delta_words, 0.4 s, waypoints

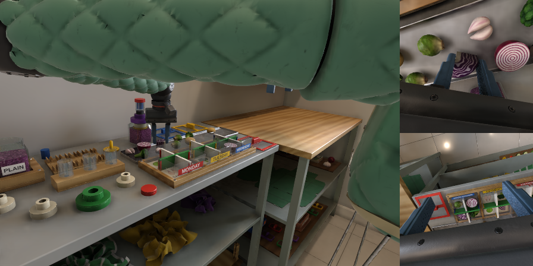R 240 55 687, 0 100 0, -69 0 -73, 110. L -131 289 834, 0 100 0, -96 0 -30, 35. Base. Camera 1164, 2 29 96, 100 -6 0

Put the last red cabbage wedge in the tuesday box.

R right 0 tipaway 0 L right 1 up 33 near 1 cw 4 close 2 B500500500
